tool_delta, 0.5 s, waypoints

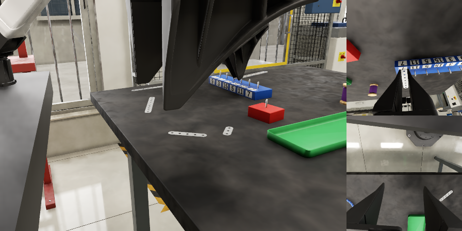R -15 50 223, -1 100 2, -35 -2 94, 75. L 134 127 614, 44 86 24, -45 -2 89, 12. Camera 186, -1 34 94, 100 2 0

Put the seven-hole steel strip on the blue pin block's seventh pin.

R500500500500500500500 L494494517499500500495
